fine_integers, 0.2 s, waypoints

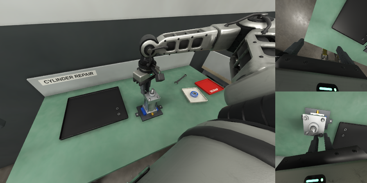R 363 -254 157, 0 0 -100, -13 99 0, 20. L 395 257 253, 0 0 -100, 0 -100 0, 110. Base. Head -33 45. Camera 108 -44 477, 59 -39 -71, -54 -84 0
36332,-25384,15720,-2116,31342,29,1993,39492,25671,25284,31409,10,2,11000,0,0,0,-5753,7838

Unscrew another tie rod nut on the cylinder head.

36292,-25614,15712,5320,30957,31,1993,39486,25681,25278,31413,10,3,11000,-3,-1,1,-5735,7837
